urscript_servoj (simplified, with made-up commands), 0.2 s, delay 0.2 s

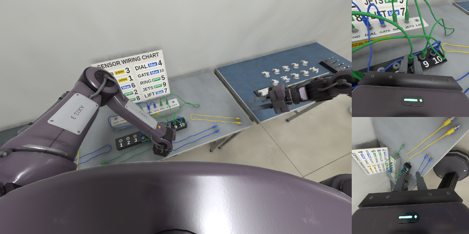R joints 74 90 -81 98 -60 37 -36, 446 -367 250, 22 65 -73, -54 -54 -64, 28. L joints 81 4 -140 106 -52 -78 11, 431 47 62, 83 -7 -55, -8 -100 0, 13. Torso joints 873. Base. Head 0 60. Camera 119 -3 707, 50 0 -87, 0 -100 0
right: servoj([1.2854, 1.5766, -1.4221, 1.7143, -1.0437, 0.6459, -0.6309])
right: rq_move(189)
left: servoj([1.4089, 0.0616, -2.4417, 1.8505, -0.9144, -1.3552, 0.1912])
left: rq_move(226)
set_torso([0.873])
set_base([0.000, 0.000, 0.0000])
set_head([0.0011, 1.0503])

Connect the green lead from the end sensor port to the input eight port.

right: servoj([1.2873, 1.5726, -1.4200, 1.7105, -1.0488, 0.6460, -0.6307])
left: servoj([1.4222, 0.0549, -2.4503, 1.8531, -0.8986, -1.3215, 0.1915])
left: rq_move(254)
set_torso([0.872])
set_base([0.000, 0.000, -0.0003])
set_head([-0.0008, 1.0501])
